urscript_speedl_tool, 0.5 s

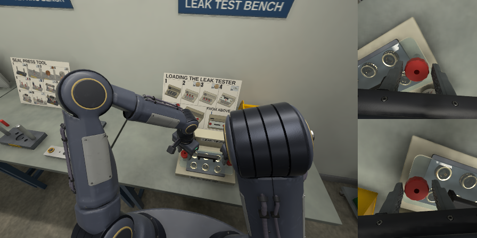R 228 615 314, 0 100 0, -97 0 -23, 48. L 27 614 350, 0 100 0, -72 0 69, 48. Base. Camera 702, 0 73 68, 100 0 0

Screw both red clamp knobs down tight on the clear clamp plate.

speedl(in_tool([0.000, 0.001, 0.001, -0.01, 0.00, -1.98]), a=5) # right
rq_move(144) # right
speedl(in_tool([0.000, 0.000, 0.005, 0.00, 0.00, -1.96]), a=5) # left
rq_move(144) # left
set_base([0.000, 0.000, 0.000])
